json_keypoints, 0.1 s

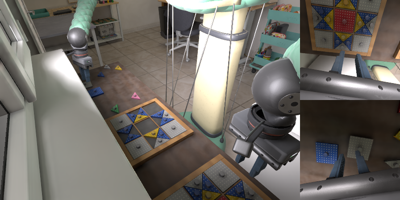R 629 -132 57, 12 6 -99, 41 -91 -1, 28. L 361 629 131, 0 0 -100, 0 -100 0, 28. Base. Camera 636 751 502, -30 -74 -60, -90 42 -7
{"right": {"points": [615.5, -138.6, 175.8, 619.4, -109.6, 56.9, 639.3, -153.7, 56.7]}, "left": {"points": [361.1, 629.2, 251.4, 361.2, 604.4, 131.5, 361.2, 652.9, 131.3]}, "base": [0.0, 0.0, 0.000]}

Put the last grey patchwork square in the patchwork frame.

{"right": {"points": [623.7, -160.4, 165.5, 632.2, -132.4, 46.6, 646.2, -178.7, 46.6]}, "left": {"points": [361.2, 629.4, 251.3, 361.3, 604.6, 131.5, 361.2, 653.0, 131.2]}}
